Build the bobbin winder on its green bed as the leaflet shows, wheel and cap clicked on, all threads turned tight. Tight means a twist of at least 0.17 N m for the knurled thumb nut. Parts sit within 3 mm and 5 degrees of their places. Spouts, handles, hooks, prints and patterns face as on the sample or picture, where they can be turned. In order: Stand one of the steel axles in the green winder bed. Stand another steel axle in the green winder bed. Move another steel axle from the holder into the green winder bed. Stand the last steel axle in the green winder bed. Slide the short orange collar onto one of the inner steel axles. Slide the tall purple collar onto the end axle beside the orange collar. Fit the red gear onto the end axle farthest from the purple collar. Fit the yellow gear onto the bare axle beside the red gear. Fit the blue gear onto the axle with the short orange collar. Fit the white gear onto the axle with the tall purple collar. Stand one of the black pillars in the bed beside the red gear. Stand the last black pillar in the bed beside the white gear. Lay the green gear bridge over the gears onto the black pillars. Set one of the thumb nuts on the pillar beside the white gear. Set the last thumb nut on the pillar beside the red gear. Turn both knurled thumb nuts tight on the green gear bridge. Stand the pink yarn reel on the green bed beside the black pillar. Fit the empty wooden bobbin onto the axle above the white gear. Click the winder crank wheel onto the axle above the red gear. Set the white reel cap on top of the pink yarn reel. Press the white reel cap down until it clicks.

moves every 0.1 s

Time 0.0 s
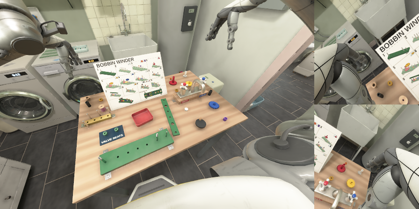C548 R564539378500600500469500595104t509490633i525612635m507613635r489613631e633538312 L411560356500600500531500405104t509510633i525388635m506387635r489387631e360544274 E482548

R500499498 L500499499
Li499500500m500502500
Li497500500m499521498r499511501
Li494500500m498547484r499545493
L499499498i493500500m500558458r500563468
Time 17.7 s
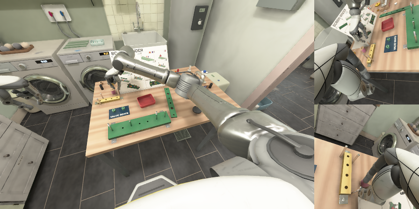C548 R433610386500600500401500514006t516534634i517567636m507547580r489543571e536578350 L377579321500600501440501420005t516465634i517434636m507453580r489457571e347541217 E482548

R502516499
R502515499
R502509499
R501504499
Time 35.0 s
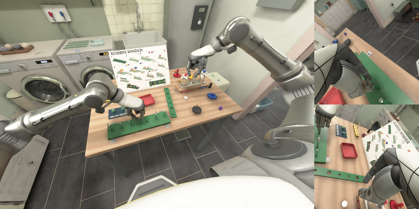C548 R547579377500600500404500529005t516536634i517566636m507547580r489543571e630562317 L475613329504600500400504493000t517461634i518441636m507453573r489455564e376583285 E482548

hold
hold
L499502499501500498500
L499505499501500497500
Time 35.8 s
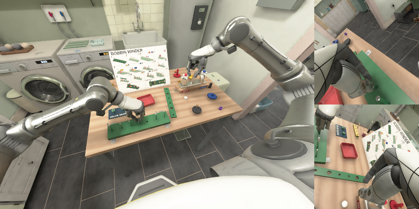C548 R547579377500600500404500529005t516536634i517566636m507547580r489543571e630562317 L475615329506600501400506493000t517461634i518441636m507453573r489455564e375586283 E482548

Lt500495498i500505498r500500501
hold
hold
L499500498501500500500
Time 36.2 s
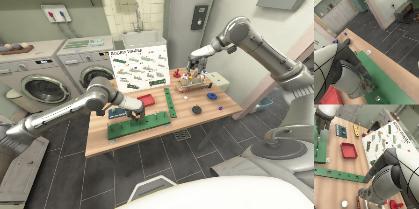C548 R547579377500600500404500529005t516536634i517566636m507547580r489543571e630562317 L475615329506600501400506493000t517461634i517441636m507453573r489455565e375585283 E482548

hold
L499500499501500499500
L500501499
hold
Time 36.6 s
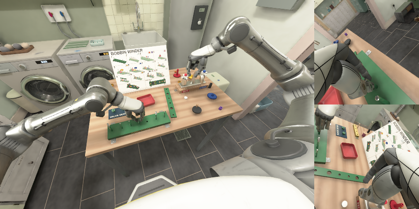C548 R547579377500600500404500529005t516536634i517566636m507547580r489543571e630562317 L476616329507600502400507493000t517461634i517441636m507453573r489455565e375586283 E482548

hold
L499500499t500494498i501506498
Lt500493498i501507498m500500499r500499499
Lt500494499i501506499
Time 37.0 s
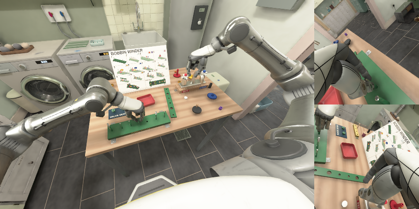C548 R547579377500600500404500529005t516536634i517566636m507547580r489543571e630562317 L475616329507600502400507493000t517461634i517441636m507453572r489455564e375586283 E482548

Lt500498500i500502500r500500499
Lt500501500i500500499m500500501r500501501
Li500499499m500500501
L499499499t500501499
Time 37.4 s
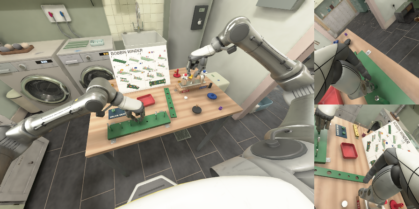C548 R547579377500600500404500529005t516536634i517566636m507547580r489543571e630562317 L475616329507600502400507493000t516462634i517440635m507453573r489456565e375586282 E482548

L499493500500498500500t500501500i500498500
L497485501500496501500t499503500i499497500
L491477505500494501500t499504500i499495500
L482473511500491501500i499494500m500500502r500500502
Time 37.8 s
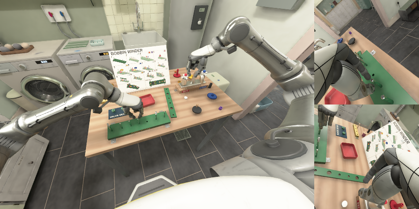C548 R547579377500600500404500529005t516536634i517566636m507547580r489543571e630562317 L473609330506600502401506486005t516465634i517436635m507453573r489456565e374583283 E482548

L472477519500489501500r500501504
L463483525500488501500t500500501m500500502r500501505
L459491529499488501500m500500502
L458497530499488501500m499500502r500500502
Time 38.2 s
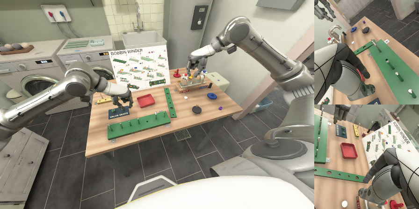C548 R547579377500600500404500529005t516536634i517566636m507547580r489543571e630562317 L458603341504600502405504470007t516466635i517433635m507453576r489457570e368576279 E482548

L457500530500487501500m499500502r500500501
L457501530500487501500m500500502r500500501
L457501529500487501500m500500502
L457502530500487502500m500500502
